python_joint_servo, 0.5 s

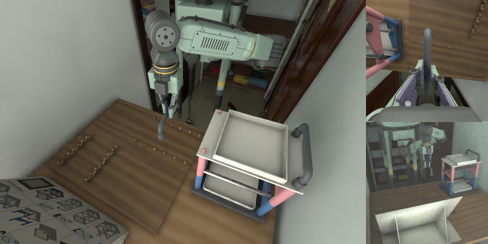R joints -62 108 67 108 -115 -105 -54, 646 32 253, 0 -1 -100, 3 -100 1, 13. Torso joints 607. Base. Camera 1006 213 643, -62 -23 -75, -34 94 0
arm.servo_j([-1.087, 1.878, 1.163, 1.879, -2.008, -1.841, -0.949])
arm.gripper.move(0.013)
torso.move(0.607)
base.move(0.000, 0.000, 0.000)

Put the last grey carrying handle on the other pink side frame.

arm.servo_j([-1.161, 1.972, 1.150, 1.571, -2.003, -1.956, -0.550])
arm.gripper.move(0.000)
